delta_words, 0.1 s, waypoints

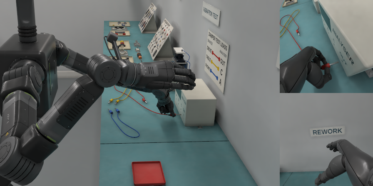R 93 340 936, 43 61 67, 89 -39 -22, 96, tips 15 -12 123, 21 106 124, 4 106 125, -13 107 122, -28 104 102. L 189 788 1645, 40 91 -10, 13 -17 -98, 1, tips 18 -35 106, 18 -57 108, 6 -45 63, -10 -43 56, -22 -42 51. Base. Camera 823, 1 37 93, 100 -2 0

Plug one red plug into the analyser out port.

R right 0 tipaway 0 L right 18 up 1 away 1 tipaway 0 close 1t501483489i504517489m500501500r500501500l501501501 B501501500
